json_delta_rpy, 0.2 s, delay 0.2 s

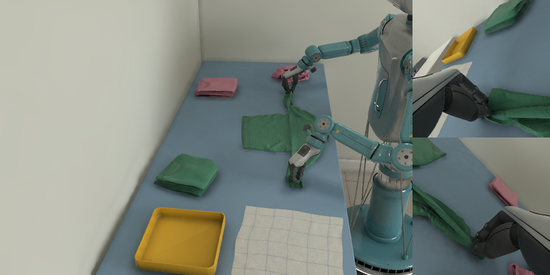R 483 -393 29, 0 0 -100, 100 2 0, 0, tips 14 37 126, 21 50 125, 8 51 126. L 445 374 29, 0 1 -100, -71 -71 0, 0, tips 14 -39 125, 21 -51 126, 5 -51 125. Base. Camera 508 1650 966, 18 -84 -52, -98 -18 -4

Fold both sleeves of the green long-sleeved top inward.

{"right": {"position": {"x": -10.1, "y": -1.8, "z": -0.1}, "rotation": {"roll": 0.0, "pitch": -0.1, "yaw": -1.2}}, "left": {"position": {"x": -19.5, "y": -3.1, "z": -0.7}, "rotation": {"roll": -0.1, "pitch": -0.2, "yaw": 3.0}}}
